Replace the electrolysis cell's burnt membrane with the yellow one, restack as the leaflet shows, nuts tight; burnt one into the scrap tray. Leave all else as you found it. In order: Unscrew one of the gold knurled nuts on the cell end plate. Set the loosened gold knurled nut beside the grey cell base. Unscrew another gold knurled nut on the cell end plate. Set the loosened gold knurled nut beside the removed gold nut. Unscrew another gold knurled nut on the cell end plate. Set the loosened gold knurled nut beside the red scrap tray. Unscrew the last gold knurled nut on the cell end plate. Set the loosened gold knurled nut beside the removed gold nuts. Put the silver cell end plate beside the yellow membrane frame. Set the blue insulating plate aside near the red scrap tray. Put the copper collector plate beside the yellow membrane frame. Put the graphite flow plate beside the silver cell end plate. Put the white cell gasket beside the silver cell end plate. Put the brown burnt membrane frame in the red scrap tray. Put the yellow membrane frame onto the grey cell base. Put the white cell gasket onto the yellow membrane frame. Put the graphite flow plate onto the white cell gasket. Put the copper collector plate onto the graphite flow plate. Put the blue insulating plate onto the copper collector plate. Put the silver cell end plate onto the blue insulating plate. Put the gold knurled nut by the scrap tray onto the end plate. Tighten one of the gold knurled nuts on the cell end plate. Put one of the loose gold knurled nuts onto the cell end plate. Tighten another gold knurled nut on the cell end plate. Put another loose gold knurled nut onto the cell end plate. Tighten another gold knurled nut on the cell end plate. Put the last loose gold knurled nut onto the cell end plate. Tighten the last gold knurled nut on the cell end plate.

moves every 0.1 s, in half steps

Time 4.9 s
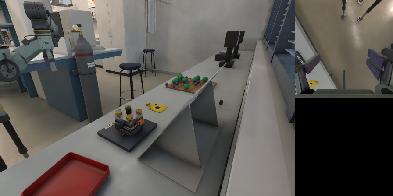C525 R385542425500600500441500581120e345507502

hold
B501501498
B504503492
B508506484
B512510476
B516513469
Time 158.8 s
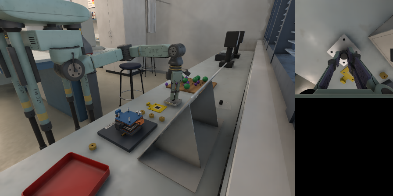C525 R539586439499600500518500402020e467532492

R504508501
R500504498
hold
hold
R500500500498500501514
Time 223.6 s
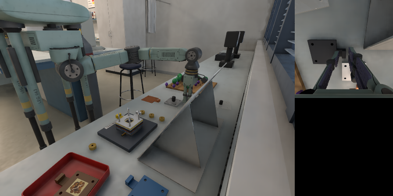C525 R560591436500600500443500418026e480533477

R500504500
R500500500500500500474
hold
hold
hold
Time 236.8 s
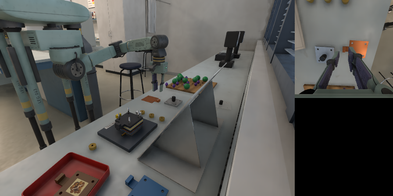C525 R517578443499600499416500554025e451529504

R506560510502508499500
R502536500
R500516498
hold
R500502500
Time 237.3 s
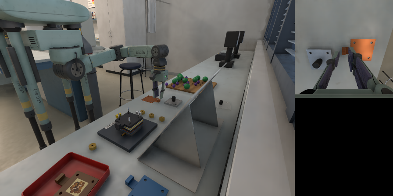C525 R518587444500600500418500557025e451534504

hold
hold
hold
R500510500
R500520500
R500526500
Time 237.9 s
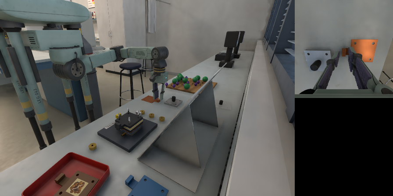C525 R518590444500600500418500557025e451535505

R498522500
R498512500
R500504500
hold
R500500500500500500474
hold
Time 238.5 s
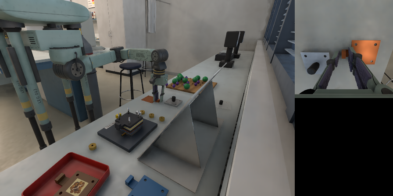C525 R518592444500600500418500557024e451536505

hold
hold
hold
hold
hold
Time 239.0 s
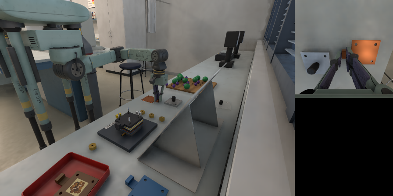C525 R518592444500600500418500557012e451536505

hold
hold
hold
R499488494
R496472483
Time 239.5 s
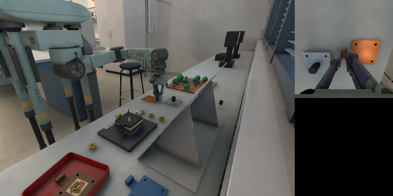C525 R518591443500600500418500557011e451536505

R487438452
R478406421
R471400397
R466406381
R465438377
